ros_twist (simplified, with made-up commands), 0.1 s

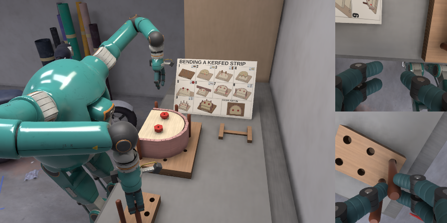R 450 -391 174, 0 0 -100, 50 -86 0, 5, tips 0 -11 144, 12 11 146, -12 12 146. L 322 293 200, 0 0 -100, 1 -100 0, 21, tips 0 20 146, 12 -18 147, -12 -18 147. Base. Camera 675 -774 739, -24 81 -53, 97 25 -6

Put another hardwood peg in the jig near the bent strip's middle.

right_twist: {linear: {x: 0.010, y: 0.038, z: 0.110}, angular: {x: 0.00, y: 0.00, z: 0.00}}
right_gripper: {position: 0.000}
right_thumb: {thumb_x: 0.000, thumb_y: 0.000, thumb_z: 0.000}
right_index: {index_x: 0.000, index_y: 0.000, index_z: 0.000}
right_middle: {middle_x: 0.000, middle_y: 0.000, middle_z: 0.000}
left_twist: {linear: {x: 0.000, y: 0.000, z: 0.000}, angular: {x: 0.00, y: 0.00, z: 0.00}}
left_gripper: {position: 0.021}
left_thumb: {thumb_x: 0.000, thumb_y: 0.000, thumb_z: 0.000}
left_index: {index_x: 0.000, index_y: 0.000, index_z: 0.000}
left_middle: {middle_x: 0.000, middle_y: 0.000, middle_z: 0.000}
cmd_vel: {linear: {x: 0.000, y: 0.000}, angular: {z: 0.00}}
